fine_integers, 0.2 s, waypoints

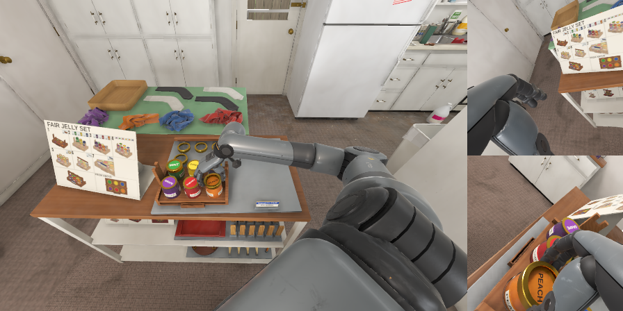R 502 -212 128, -5 -8 -100, 46 88 -10, 63, tips 17 7 124, 27 86 125, 6 86 124, -14 43 57. L 416 421 445, 0 0 -100, -100 0 0, 96, tips 17 13 122, 29 -106 123, 6 -107 125, -18 -107 121. Base. Head -35 46. Camera 116 -46 694, 57 -40 -72, -57 -82 0
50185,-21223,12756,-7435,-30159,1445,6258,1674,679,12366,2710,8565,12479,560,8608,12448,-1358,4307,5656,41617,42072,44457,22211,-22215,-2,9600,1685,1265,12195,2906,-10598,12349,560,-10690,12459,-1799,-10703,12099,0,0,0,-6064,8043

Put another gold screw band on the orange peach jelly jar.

50182,-21248,12328,-7481,-30331,815,4770,1784,2488,12268,2610,7718,12464,560,7614,12331,-1340,4229,5635,41632,42082,44445,22211,-22214,1,9600,1685,1263,12196,2906,-10597,12349,560,-10690,12459,-1799,-10703,12099,5,-2,-3,-6048,8034
